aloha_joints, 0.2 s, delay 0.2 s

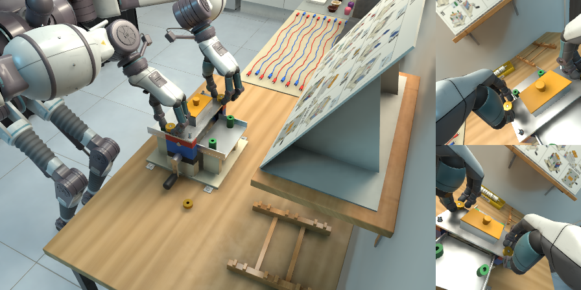R joints 151 46 -103 127 69 -81 87, 667 -96 974, 0 -1 -100, 100 -7 0, 23, tips 19 38 152, 35 80 154, 9 81 153. L joints 131 46 -82 118 66 -82 65, 726 91 974, -2 -1 -100, -99 13 2, 22, tips 22 -40 152, 34 -81 154, 8 -83 153. Torso joints 284. Base. Camera 1121 -715 1607, -32 65 -68, 89 45 1
[2.281, 0.808, -1.428, 2.056, 1.153, -1.440, 1.130, 0.18, 0.022, -0.040, 0.152, 0.034, -0.081, 0.154, 0.008, -0.083, 0.153, 2.631, 0.799, -1.802, 2.217, 1.210, -1.415, 1.527, 0.19, 0.019, 0.038, 0.152, 0.035, 0.080, 0.154, 0.009, 0.081, 0.153, 0.284, 0.000, 0.000, 0.000]

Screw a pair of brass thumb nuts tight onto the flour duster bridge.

[2.307, 0.644, -1.462, 2.004, 1.098, -1.885, 1.785, 0.00, 0.027, -0.082, 0.132, 0.030, -0.060, 0.146, 0.007, -0.062, 0.144, 2.589, 0.928, -1.774, 2.188, 1.332, -1.073, 0.884, 0.18, 0.021, 0.034, 0.154, 0.034, 0.074, 0.155, 0.009, 0.076, 0.154, 0.284, 0.000, 0.000, 0.000]
